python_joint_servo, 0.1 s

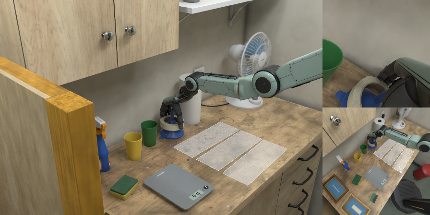R joints -45 49 32 -6 -44 10, 628 560 67, 0 0 -100, 79 62 0, 103, tips 20 -4 149, 27 119 150, 5 119 150, -16 114 145. Torso joints 824. Camera -808 620 842, 90 -1 -44, -1 -100 0
arm.servo_j([-0.790, 0.847, 0.564, -0.104, -0.774, 0.175])
arm.gripper.move(0.103)
arm.move_thumb(0.020, -0.004, 0.149)
arm.move_index(0.027, 0.119, 0.150)
arm.move_middle(0.005, 0.119, 0.150)
arm.move_ring(-0.016, 0.114, 0.145)
torso.move(0.824)

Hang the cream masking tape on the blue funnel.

arm.servo_j([-0.791, 0.866, 0.496, -0.112, -0.724, 0.185])
arm.gripper.move(0.089)
arm.move_thumb(0.020, 0.019, 0.151)
arm.move_index(0.026, 0.103, 0.152)
arm.move_middle(0.005, 0.110, 0.151)
